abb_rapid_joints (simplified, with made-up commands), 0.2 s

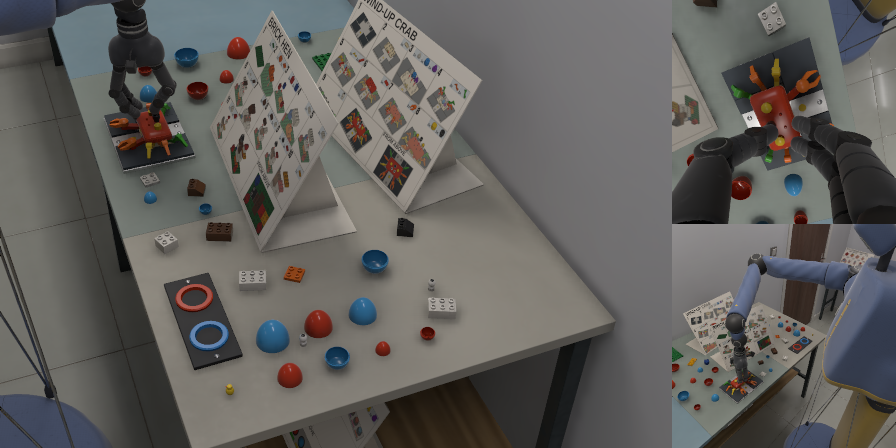R joints 87 14 -111 110 -71 -11 54, 588 59 879, 1 -1 -100, -66 75 -1, 16, tips 0 -19 175, 15 19 178, -15 20 178. Torso joints 822. Base. Camera -354 -1361 1999, 55 51 -66, 68 -73 1
MoveAbsJ [87.0,13.8,-111.2,110.2,-70.9,-10.8,54.0], v10, fine, tool0;
g_MoveTo 16.1;
Set_thumb [0.0,-18.9,175.3];
Set_index [15.2,19.3,177.8];
Set_middle [-15.2,20.1,178.4];
Set_torso [822.1];
Set_base [0.0,0.0,0.0];

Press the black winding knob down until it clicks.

MoveAbsJ [86.2,13.9,-111.6,109.5,-70.2,-11.2,53.0], v30, fine, tool0;
g_MoveTo 19.4;
Set_thumb [0.0,-21.7,177.2];
Set_index [15.2,19.8,177.7];
Set_torso [821.3];
